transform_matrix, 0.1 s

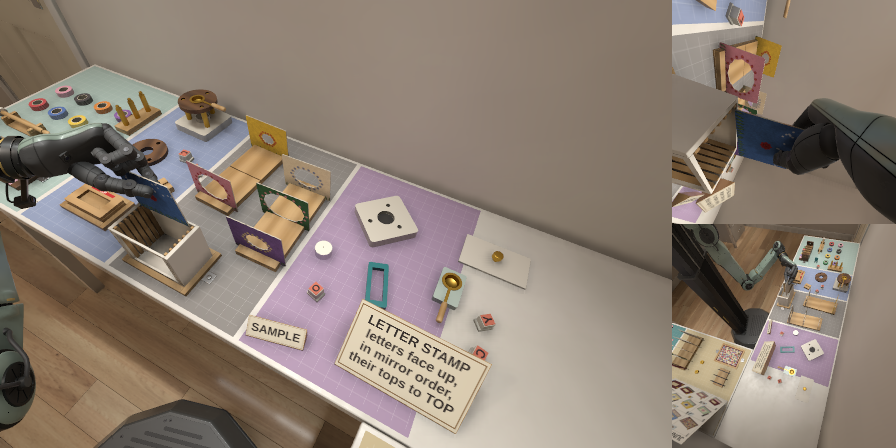R 488 -30 198, -20 -93 -29, 96 -25 12, 0, tips 21 48 149, 22 65 150, 8 54 75, -13 52 67. Base. Camera 155 -409 619, 61 9 -78, 20 -98 5
matrix: 0.186 0.961 -0.204 0.488 0.255 -0.248 -0.935 -0.030 -0.949 0.122 -0.291 0.198; gripper: 0.000; thumb: 0.021 0.048 0.149; index: 0.022 0.065 0.150; middle: 0.008 0.054 0.075; ring: -0.013 0.052 0.067
base: 0.000 0.000 0.000

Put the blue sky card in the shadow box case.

matrix: 0.176 0.964 -0.198 0.489 0.256 -0.239 -0.937 -0.030 -0.951 0.114 -0.288 0.197; thumb: 0.021 0.053 0.148; index: 0.023 0.061 0.148
